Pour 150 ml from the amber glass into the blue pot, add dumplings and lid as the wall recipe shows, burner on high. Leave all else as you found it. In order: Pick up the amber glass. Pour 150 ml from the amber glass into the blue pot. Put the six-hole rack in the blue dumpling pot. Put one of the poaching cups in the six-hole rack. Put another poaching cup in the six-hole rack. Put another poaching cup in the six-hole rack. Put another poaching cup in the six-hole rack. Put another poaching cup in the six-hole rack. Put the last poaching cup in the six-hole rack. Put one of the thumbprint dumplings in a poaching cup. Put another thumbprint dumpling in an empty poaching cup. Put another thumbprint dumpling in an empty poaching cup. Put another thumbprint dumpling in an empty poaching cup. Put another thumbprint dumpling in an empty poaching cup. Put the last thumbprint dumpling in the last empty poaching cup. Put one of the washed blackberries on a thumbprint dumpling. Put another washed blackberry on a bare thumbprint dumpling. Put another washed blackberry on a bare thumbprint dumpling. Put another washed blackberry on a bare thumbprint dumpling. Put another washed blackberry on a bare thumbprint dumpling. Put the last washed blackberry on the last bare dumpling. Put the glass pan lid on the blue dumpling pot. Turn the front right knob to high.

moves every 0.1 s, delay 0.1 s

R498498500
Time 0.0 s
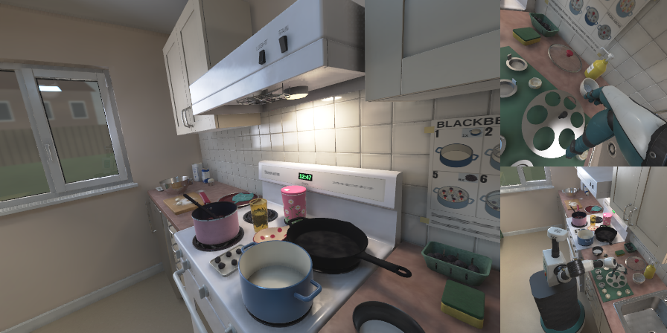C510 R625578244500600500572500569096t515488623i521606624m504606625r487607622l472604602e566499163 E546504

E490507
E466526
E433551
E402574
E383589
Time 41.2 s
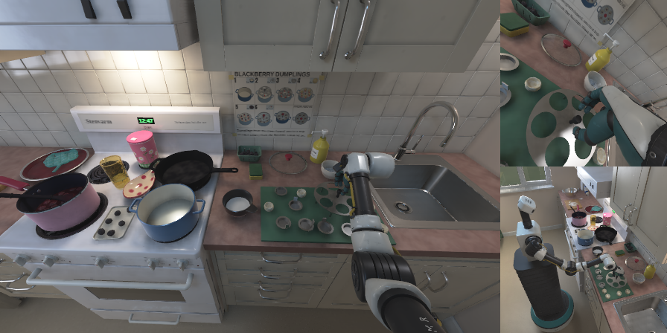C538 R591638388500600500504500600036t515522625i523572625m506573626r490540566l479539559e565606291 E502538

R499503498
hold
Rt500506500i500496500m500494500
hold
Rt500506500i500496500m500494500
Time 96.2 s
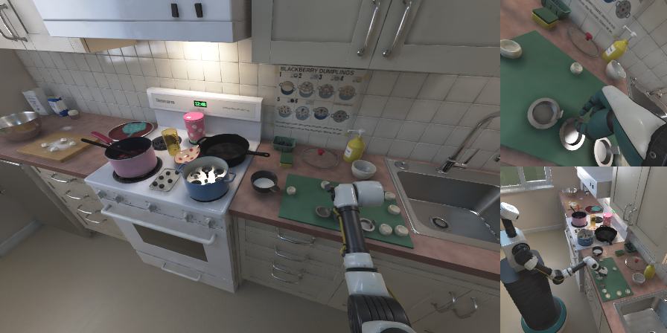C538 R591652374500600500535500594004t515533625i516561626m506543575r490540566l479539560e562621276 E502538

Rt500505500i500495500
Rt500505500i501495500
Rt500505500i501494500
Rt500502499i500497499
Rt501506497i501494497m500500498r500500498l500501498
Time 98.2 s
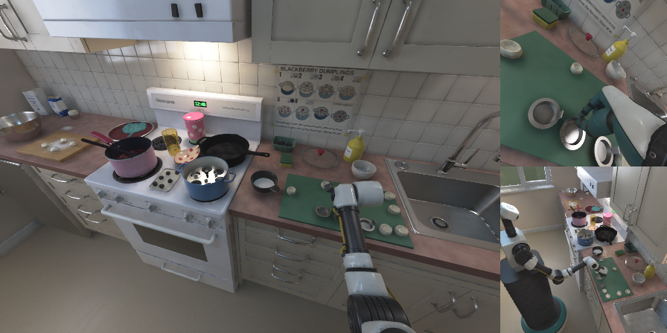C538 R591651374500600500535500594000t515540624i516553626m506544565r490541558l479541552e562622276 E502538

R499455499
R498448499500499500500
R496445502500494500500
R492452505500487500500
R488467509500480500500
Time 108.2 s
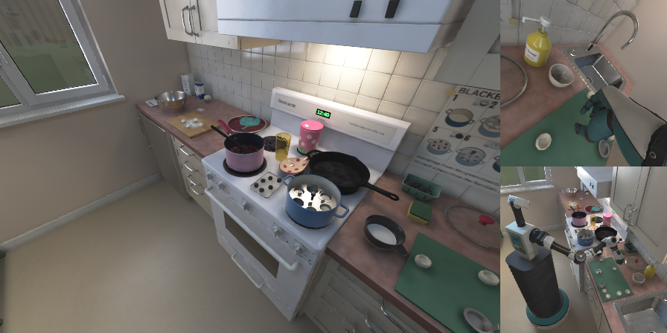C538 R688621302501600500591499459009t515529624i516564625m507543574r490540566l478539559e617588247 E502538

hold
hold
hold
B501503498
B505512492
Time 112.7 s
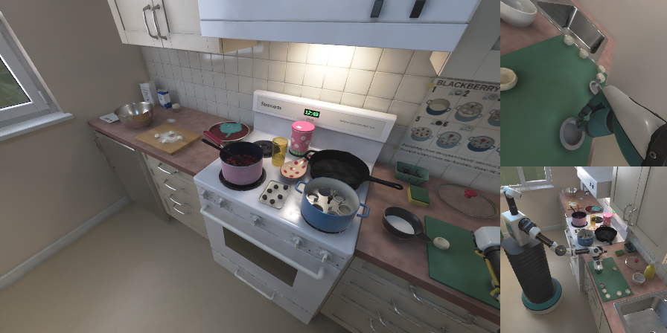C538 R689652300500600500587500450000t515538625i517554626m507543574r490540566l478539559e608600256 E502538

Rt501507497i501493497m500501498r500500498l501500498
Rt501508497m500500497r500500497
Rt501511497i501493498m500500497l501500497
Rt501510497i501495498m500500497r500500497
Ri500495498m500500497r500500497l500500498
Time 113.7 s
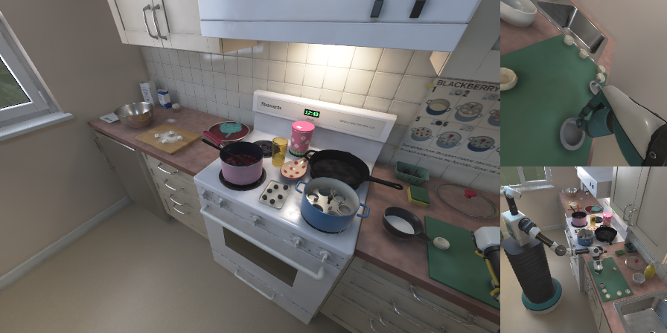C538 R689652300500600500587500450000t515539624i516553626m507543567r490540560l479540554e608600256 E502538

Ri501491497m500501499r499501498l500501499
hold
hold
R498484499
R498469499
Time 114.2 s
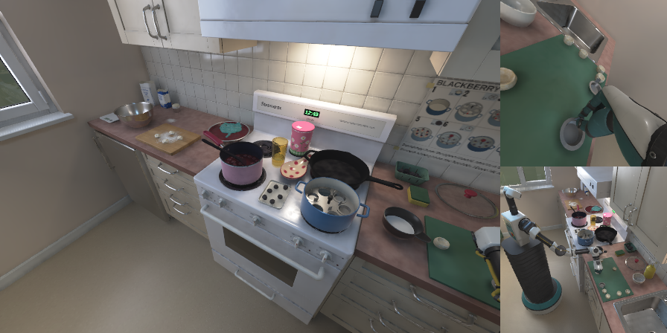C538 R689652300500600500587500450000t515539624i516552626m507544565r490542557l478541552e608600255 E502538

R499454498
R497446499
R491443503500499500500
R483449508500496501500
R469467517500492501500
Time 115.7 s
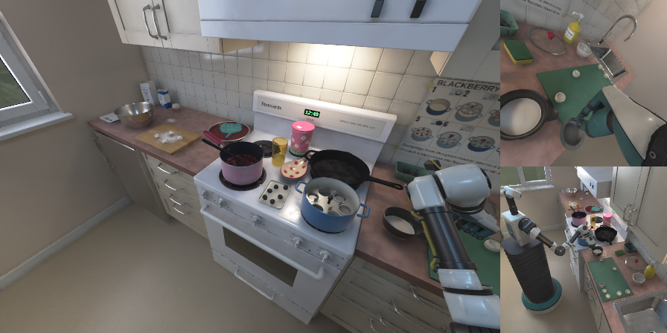C538 R639621330500600500600500498000t515539624i516552626m507544565r490542557l478541552e598610260 E502538

R450498530501485500500
R450499530500485500500
R450499529500485500500
R450499529500485500500
R451498529500485500500
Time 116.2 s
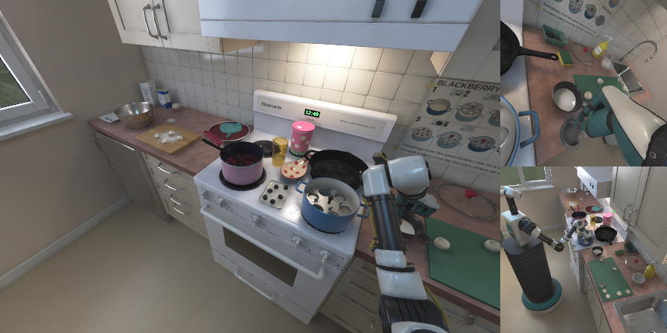C538 R614621346500600500597500525000t515539624i516552626m507544565r490542557l478541552e576617274 E502538

R450498529500485500500
R451498528501486500500
R451498528501486501500
R450499528500486501500
R450498529500486500500
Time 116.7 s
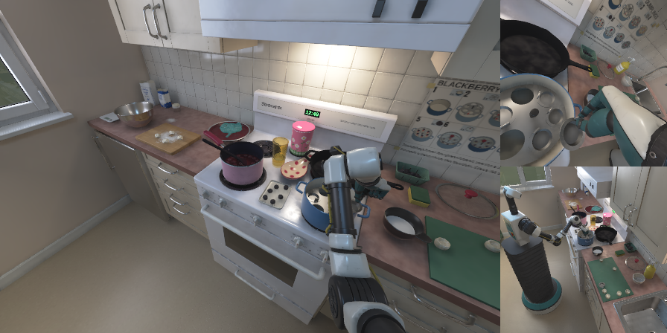C538 R589621362500600500587500549000t515539624i516552626m507544565r490542557l478541552e554617284 E502538

R452498528501486500500
R460498523501489500500
R470498516501492500500
R483498508501495500500
R494498502
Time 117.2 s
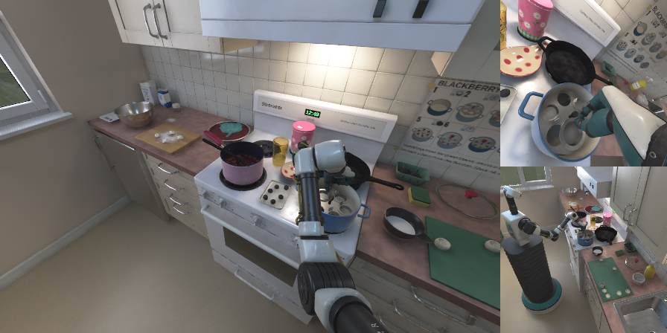C538 R570621374500600500575500566000t515539624i516552626m507544565r490542557l478541552e538612289 E502538

hold
hold
hold
R498509500
R498521500499500500500
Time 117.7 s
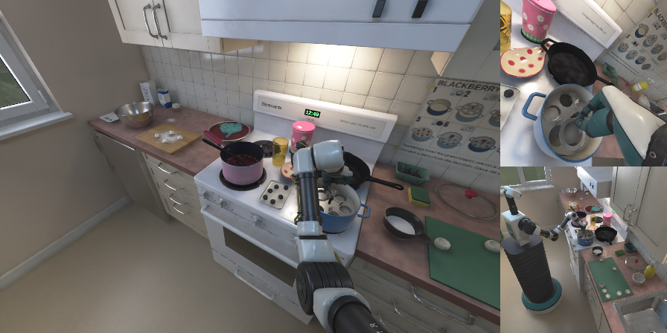C538 R569621374500600501575499566000t515539624i516552626m507544565r490542557l478541552e537612289 E502538

R498529500
R499530500
R499526499
R499520498
R499516499
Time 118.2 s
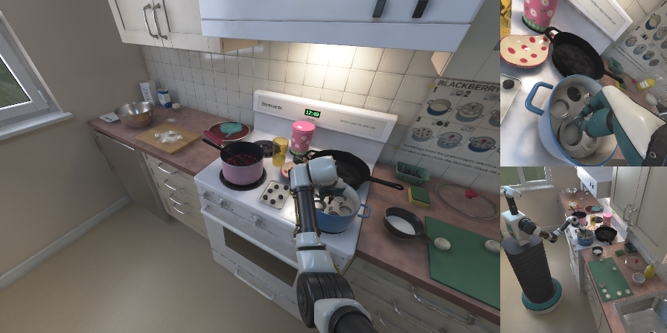C538 R569636375500600500575500566000t515539624i516552626m507544565r490542557l478541552e537616285 E502538

R499515499t502507498i501494498
R499508499t500502499i500498499
Rt500499500i500501500
Rt500497500i500503500
Rt500495500i499505500
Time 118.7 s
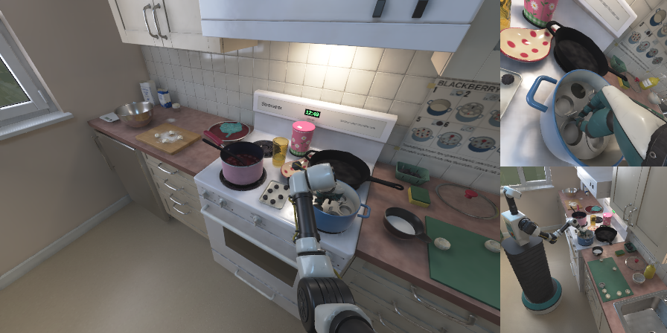C538 R569642375500600500575500566000t515537624i516553626m507544565r490542557l478541552e537618283 E502538

Rt500492500i499510500m500499504r500499504l500498502
Rt500497500i499507500m500499505l500498503
Rm500500504l500499502
Rm499501504r500500502l501500502
Rm499500502r500500502
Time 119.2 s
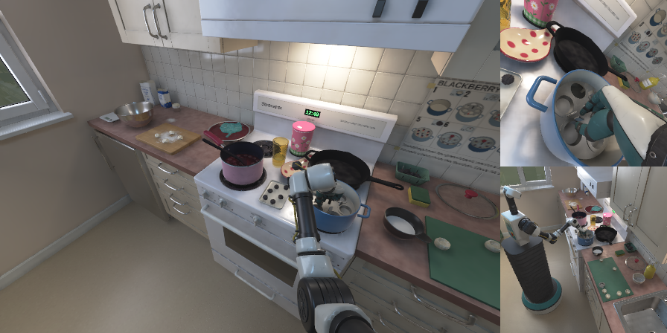C538 R569641375500600500575500566006t515532624i515562626m507544570r490541561l478539555e538618283 E502538

Ri500499500m500500502r500500502l501500502
Rm500500502r500500502
Rm500500502r500500502l500500502
Rm500500502r500500502
Rr500500502l500500502
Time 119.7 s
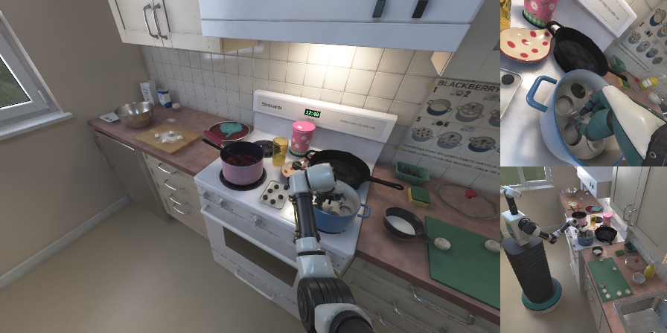C538 R569641375500600500575500566005t515532624i516561626m506544573r490541564l479539558e537618283 E502538

hold
R499499499
hold
hold
hold
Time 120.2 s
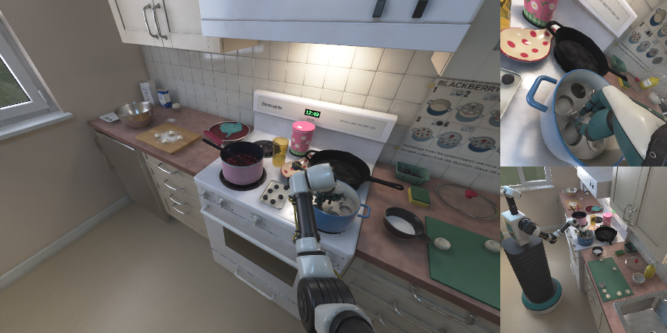C538 R569642375500600500575500566005t515532624i516561626m506544574r490541566l478539559e537618283 E502538

R499485499
R500470499500499500500
R502456497501496500500
R505452492501492500500t500497500i499503500
R511463485501485501500
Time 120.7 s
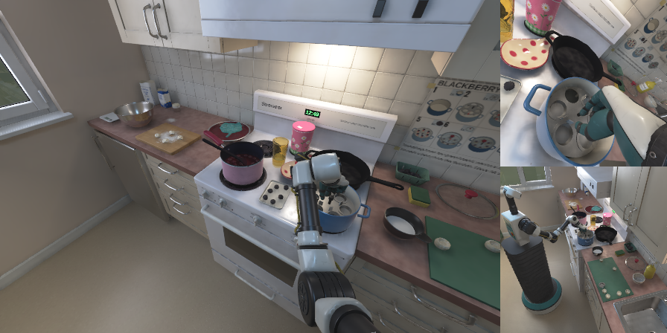C538 R570629374500600501572500569005t515532624i515561626m506544574r490541566l478539559e538616285 E502538

R516480479502477501500i500503500
R519493477502473501500
R518496478503473501500
R517497479503473501500
R516498479503472500500
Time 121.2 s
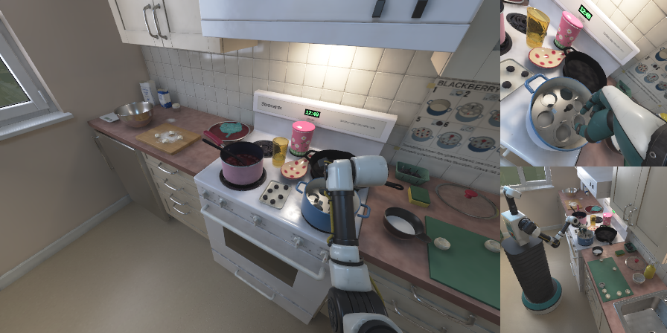C538 R578622365498600504538497592010t515529624i515564626m506544574r490541566l478539559e553621279 E502538

R515498480503472500500
R515499480502473501500
R515498481502473502500
R515498482503473502500
R515498482503473502500
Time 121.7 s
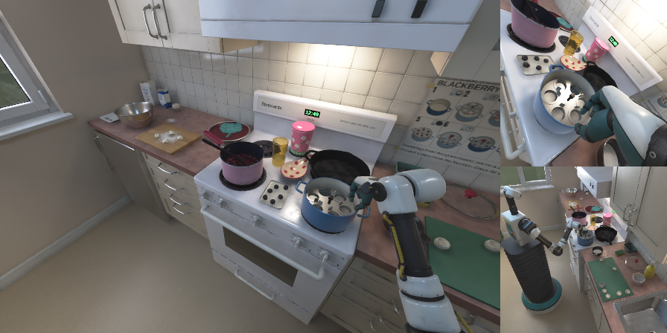C538 R586622355495600507489493599010t515529624i515564626m506544574r490541566l478539559e584620263 E502538

R515499481503473502500
R515498482502473502500
R516498482502473502500
R516498482503474502500
R518499482503473502500
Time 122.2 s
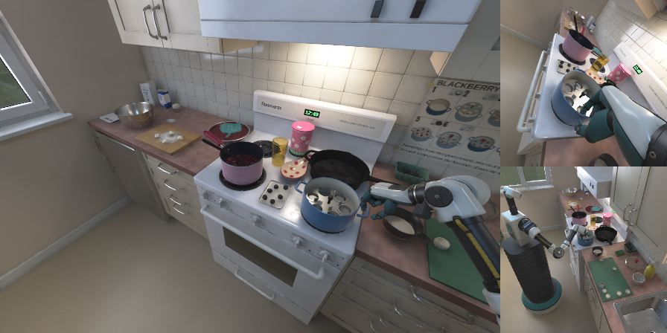C538 R594622345490599507443489582010t515529624i515564626m506544574r490541566l478539559e609602248 E502538

R518498481503473501500
R518498481503473501500
R518498480503473501500
R517498480502474502500
R515498482501478501500
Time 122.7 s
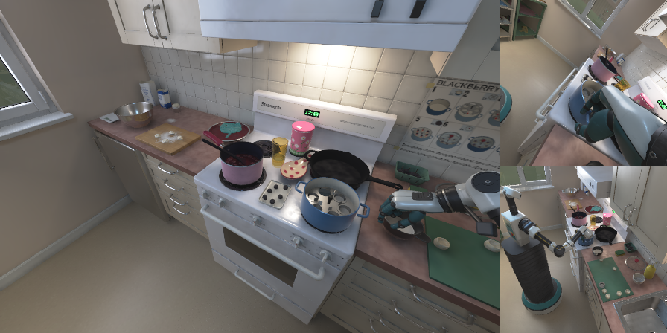C538 R603622335485599507412483545010t515529624i515564626m506544574r490541566l478539559e616591247 E502538

R511499486501483500500
R506499492501491500500
R501499497500497500500
hold
hold
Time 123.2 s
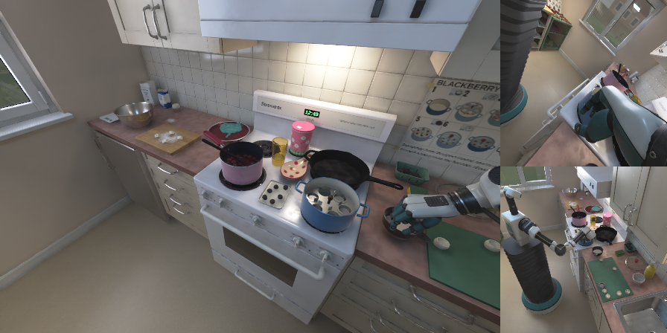C538 R607622330483598505405482526010t515529624i515564626m506544574r490541566l478539559e615591251 E502538

hold
hold
R499498499 B499497500
B497494500
B496491500
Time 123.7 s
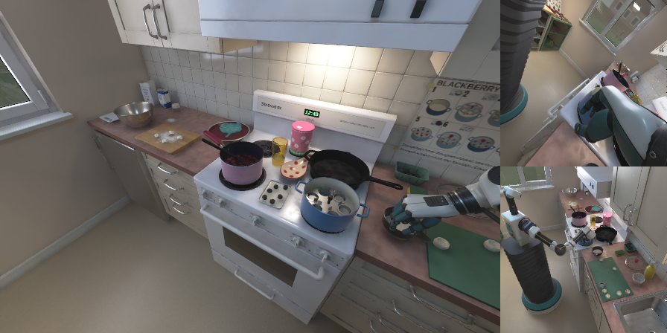C538 R607622330483598505405482526010t515529624i515564626m506544574r490541566l478539559e616591251 E502538

B495488500
B494484500
B493482499
B492479499
B490477500
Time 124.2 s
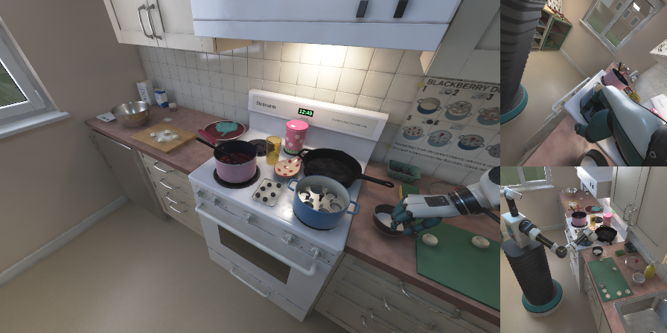C538 R608622330483598505405482526010t515529624i515564626m506544574r490541566l478539559e614591251 E502538

B489474500
B488472499
B488470499
B487468500
B486465500
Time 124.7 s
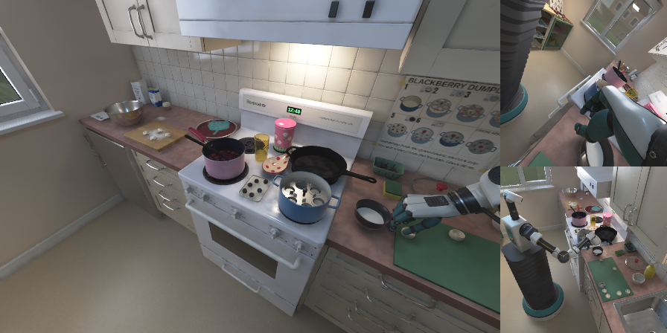C538 R608622330483598505405482526010t515529624i515564626m506544574r490541566l478539559e614591252 E502538

B485464499
B485463499
B484461499
B484460499
B484460500
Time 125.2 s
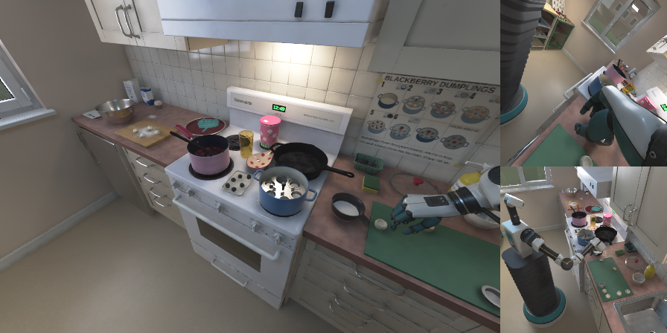C538 R607622330483598505405482526010t515529624i515564626m506544574r490541566l478539559e613591252 E502538

B483460500
B483460499
B484460499
B484460499
B484461499
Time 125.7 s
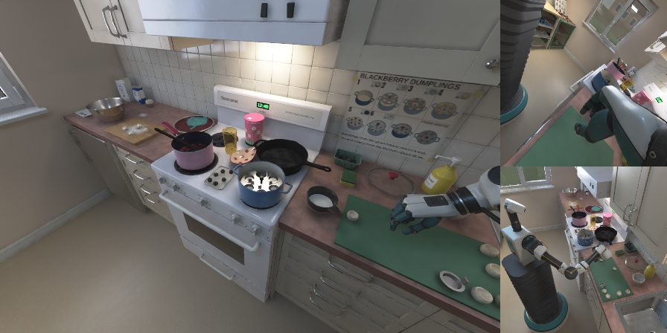C538 R607622330483598505405482526010t515529624i515564626m506544574r490541566l478539559e615591251 E502538

B484462499
B484462500
B485463500
B486465499
B487467499
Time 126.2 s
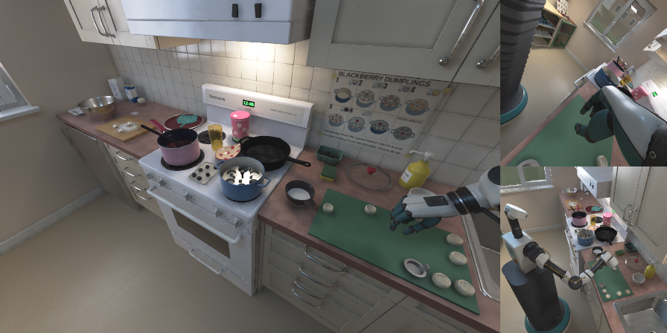C538 R607622330483598505405482526010t515529624i515564626m506544574r490541566l478539559e613591252 E502538

B487469500
B488471500
B489474499
B490476499
B491478500
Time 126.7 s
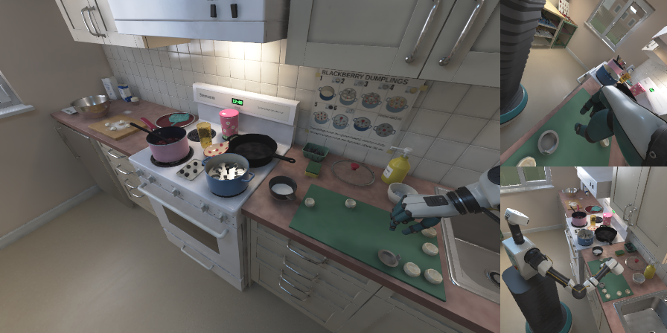C538 R607622330483598505405482526010t515529624i515564626m506544574r490541566l478539559e614591252 E502538

B492481500
B493484500
B495487500
B496490500
B497493499
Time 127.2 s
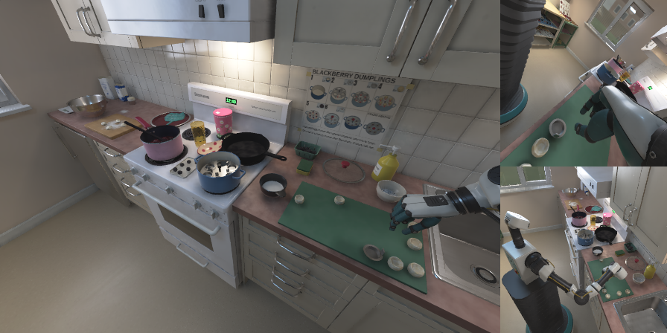C538 R607622331483598505405482526010t515529624i515564626m506544574r490541566l478539559e614591251 E502538

B499496500
hold
hold
hold
hold
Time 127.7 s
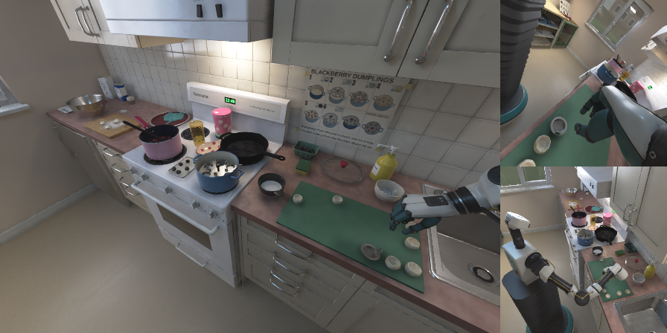C538 R607622330483598505405482526010t515529624i515564626m506544574r490541566l478539559e615591251 E502538

hold
R498511500500499500500
R497526501500498500500
R497541502500497500500
R497547502500497499500
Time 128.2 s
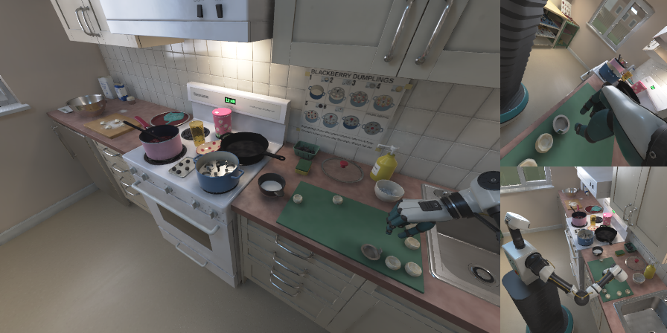C538 R607629331483598504405482524010t515529624i515564626m506544574r490541566l478539559e613594252 E502538

R497545501
R498538499
R499529499
R499521499
R499510499
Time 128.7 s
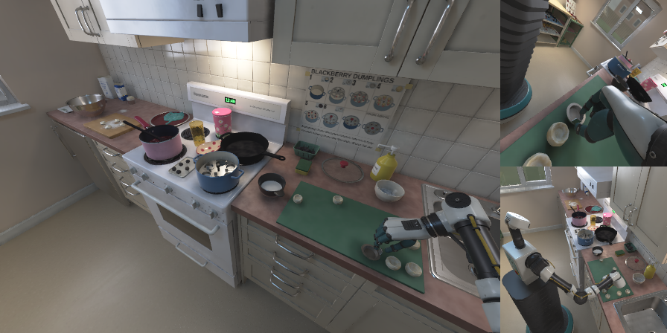C538 R606650331483598504404482522010t515529624i515564626m506544574r490541566l478539559e606603255 E502538

hold
hold
Rt500505500i500494500
hold
Rt500505500i500493500
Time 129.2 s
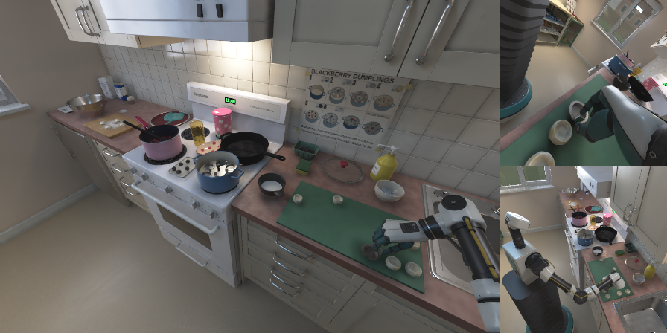C538 R606652331483599504404483522006t515532624i515562626m506544574r490541566l478539559e605604256 E502538

Rt500505500i501493500
Rt500504500i501493500
Rt500504500i501494499
Rt500505500
Rt500502499i500497499
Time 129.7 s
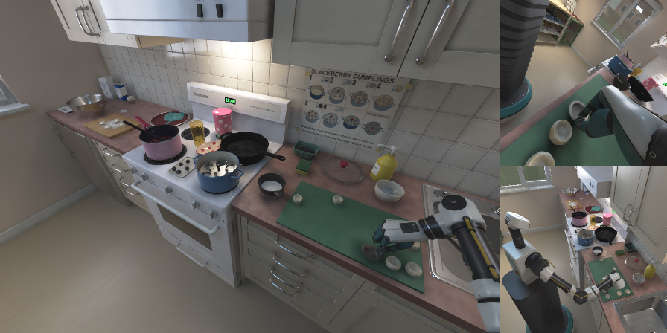C538 R606652331483599504404483522000t515537625i517552626m506544574r490541566l478539559e605604256 E502538

Rt501507497i501494498m500500499r500500499l501500499
Rt501509497i501493498m500500497r500500497l501500497
hold
Rt501508497m500500497r500500497l501500497
R499491499m500500497r500500497l500500498
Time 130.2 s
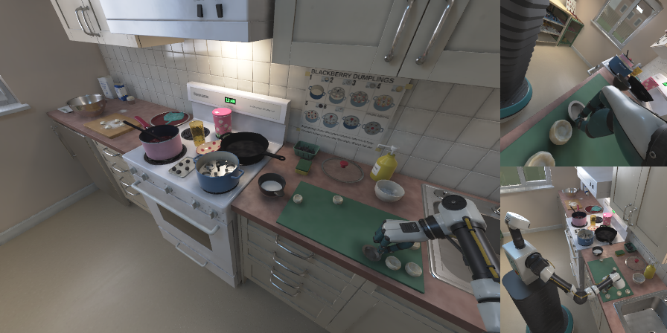C538 R607652331483599504404483522000t515537625i517551625m506544571r490541563l479539557e605604256 E502538

R499477499
R499461499t501508498m500500497r500500497l500500498
R499449499
R496444503500502501500m500500497r500501498l501501498
R490445512500506501500
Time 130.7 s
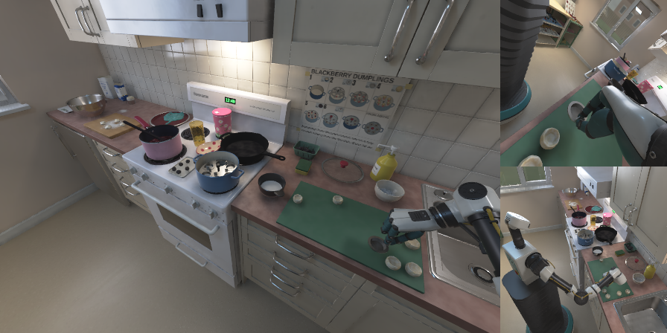C538 R606635331484599504404483522000t515537624i517551625m506544567r490541559l479539554e609599254 E502538

R481460524500512500500
R472479537500519500500t502508498m500501499r500501499l500501499
R465492545500523500500
R464497548500525500500
R464498548501526500500
